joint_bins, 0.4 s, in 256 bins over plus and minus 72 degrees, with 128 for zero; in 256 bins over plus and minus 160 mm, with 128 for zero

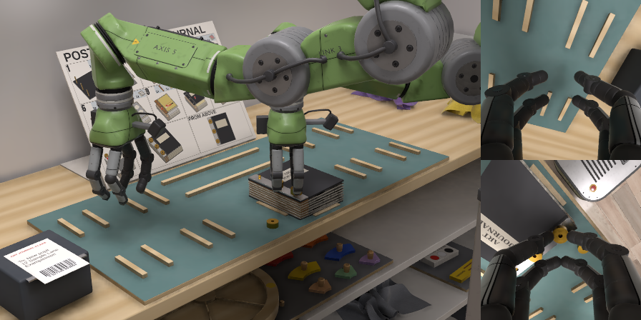R joints -43 -15 45 74 133 130 38, 357 61 70, 0 0 -100, -75 66 0, 15, tips 19 -16 146, 18 15 145, -18 6 143, -18 -7 143. L joints 18 -17 76 38 41 -119 -49, 482 330 109, 0 0 -100, -32 95 0, 32, tips 18 24 147, 18 -24 146, -18 -24 147, -18 24 146. Torso joints 771. Base. Camera -496 939 626, 69 -62 -38, -67 -74 -2

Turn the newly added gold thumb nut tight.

128 127 129 129 128 128 125 28 128 120 131 128 137 131 128 131 129 128 125 129 128 128 128 128 128 128 128 66 128 128 128 128 128 128 128 128 128 128 128 128 128 128 128 128
